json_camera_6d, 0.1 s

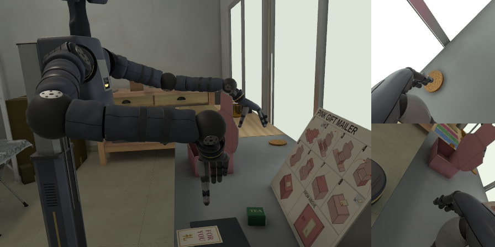R 59 171 754, 5 97 24, 14 -25 96, 96, tips 15 -12 123, 21 106 124, 4 106 125, -13 107 121, -28 105 102. L 323 7 1398, 7 97 22, -98 3 17, 96, tips 15 13 123, 21 -103 125, 4 -106 125, -13 -107 122, -28 -104 102. Base. Camera 442, -6 -97 -22
{"right": {"position": [0.059, 0.171, 0.754], "rotation": [-0.989, 0.017, 0.150, 0.141, -0.248, 0.959], "gripper": 0.096, "thumb": [0.015, -0.012, 0.123], "index": [0.021, 0.106, 0.124], "middle": [0.004, 0.106, 0.125], "ring": [-0.013, 0.107, 0.121], "little": [-0.028, 0.105, 0.102]}, "left": {"position": [0.323, 0.007, 1.398], "rotation": [-0.162, 0.232, -0.959, -0.984, 0.031, 0.173], "gripper": 0.096, "thumb": [0.015, 0.013, 0.123], "index": [0.021, -0.103, 0.125], "middle": [0.004, -0.106, 0.125], "ring": [-0.013, -0.107, 0.122], "little": [-0.028, -0.104, 0.102]}, "base": [0.000, 0.000, 0.000]}

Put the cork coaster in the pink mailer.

{"right": {"position": [0.059, 0.171, 0.754], "rotation": [-0.989, 0.017, 0.149, 0.141, -0.248, 0.959], "gripper": 0.096, "thumb": [0.015, -0.011, 0.123], "index": [0.021, 0.106, 0.124], "middle": [0.004, 0.106, 0.125], "ring": [-0.013, 0.106, 0.121], "little": [-0.028, 0.105, 0.102]}, "left": {"position": [0.323, 0.008, 1.398], "rotation": [-0.162, 0.232, -0.959, -0.984, 0.031, 0.173], "gripper": 0.096, "thumb": [0.015, 0.013, 0.123], "index": [0.021, -0.106, 0.124], "middle": [0.004, -0.106, 0.125], "ring": [-0.013, -0.107, 0.122], "little": [-0.028, -0.105, 0.102]}, "base": [0.002, 0.000, 0.000]}
